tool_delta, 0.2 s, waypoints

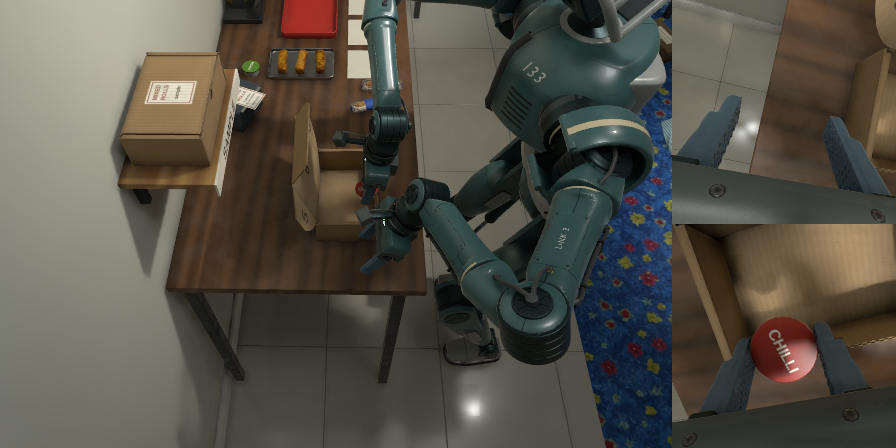R 51 963 705, -18 98 0, 2 0 100, 48. L 46 932 530, -47 88 0, 0 0 100, 68. Base. Camera 1078, -1 84 54, 100 2 0

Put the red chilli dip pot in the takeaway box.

R498494500500500500499 L500500500 B500500500
